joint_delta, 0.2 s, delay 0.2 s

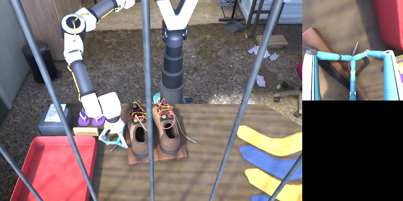R joints 84 54 -113 70 -84 62 -14, 570 -378 789, 0 0 -100, -86 -50 0, 0, tips 0 -4 166, 5 4 167, -3 3 168. Torso joints 402. Base. Camera 1298 -304 1835, -69 8 -72, 14 99 -2

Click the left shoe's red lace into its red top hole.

R586539519573483592502527t500520485i476485482m524485480 B500500500
